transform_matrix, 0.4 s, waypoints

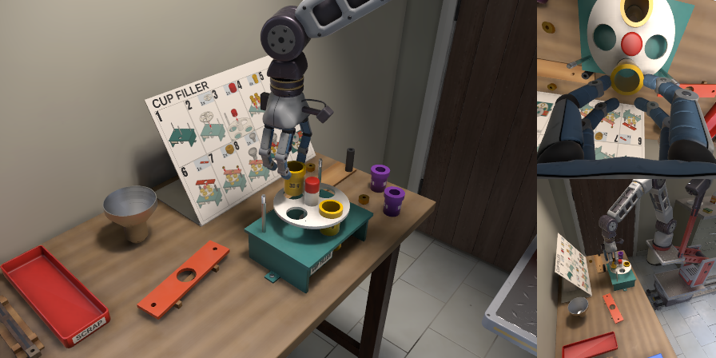R 806 242 190, 0 -1 -100, -20 98 -1, 41, tips 18 -27 147, 18 30 147, -18 19 145, -18 -19 145. Base. Camera 305 836 657, 57 -62 -55, -74 -68 -1
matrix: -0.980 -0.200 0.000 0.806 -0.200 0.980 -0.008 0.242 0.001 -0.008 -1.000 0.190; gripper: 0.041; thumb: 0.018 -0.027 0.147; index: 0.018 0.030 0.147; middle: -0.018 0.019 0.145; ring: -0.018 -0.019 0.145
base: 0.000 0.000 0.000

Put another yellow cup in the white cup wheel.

matrix: -0.980 -0.200 -0.006 0.808 -0.200 0.980 -0.002 0.240 0.006 0.000 -1.000 0.177; gripper: 0.026; thumb: 0.018 -0.020 0.145; index: 0.018 0.019 0.144
